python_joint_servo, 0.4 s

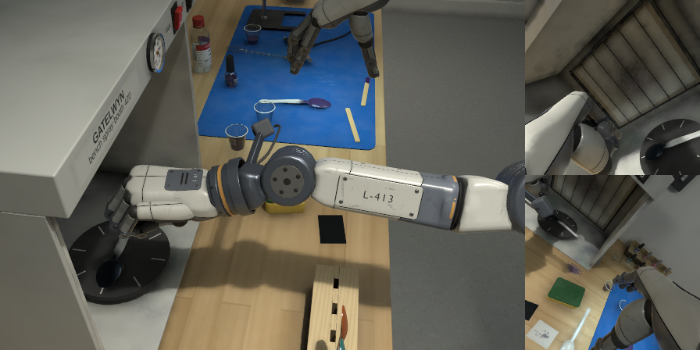R joints 93 23 -78 91 -121 88 -115, 531 -30 209, 0 0 -100, 100 0 0, 96, tips 15 -12 123, 21 106 124, 4 106 125, -13 107 122, -28 104 102. L joints 66 17 -33 34 10 -24 28, 764 265 134, 57 9 -82, -81 -11 -58, 0, tips 22 -44 80, 17 -47 124, 6 -44 74, -10 -40 66, -22 -39 60. Torso joints 512. Camera 527 693 623, 12 -74 -66, -99 -15 -1
right.servo_j([1.620, 0.405, -1.358, 1.592, -2.115, 1.540, -2.004])
right.gripper.move(0.096)
right.move_thumb(0.015, -0.012, 0.123)
right.move_index(0.021, 0.106, 0.124)
right.move_middle(0.004, 0.106, 0.125)
right.move_ring(-0.013, 0.107, 0.122)
right.move_little(-0.028, 0.104, 0.102)
left.servo_j([1.147, 0.293, -0.584, 0.590, 0.166, -0.420, 0.496])
left.gripper.move(0.000)
left.move_thumb(0.022, -0.044, 0.080)
left.move_index(0.017, -0.047, 0.124)
left.move_middle(0.006, -0.044, 0.074)
left.move_ring(-0.010, -0.040, 0.066)
left.move_little(-0.022, -0.039, 0.060)
torso.move(0.512)

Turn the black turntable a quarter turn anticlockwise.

right.servo_j([1.631, 0.402, -1.356, 1.584, -2.105, 1.545, -2.010])
left.servo_j([1.157, 0.302, -0.612, 0.597, 0.179, -0.430, 0.515])
left.move_index(0.016, -0.049, 0.125)
left.move_middle(0.006, -0.043, 0.074)
left.move_little(-0.022, -0.038, 0.060)
torso.move(0.498)
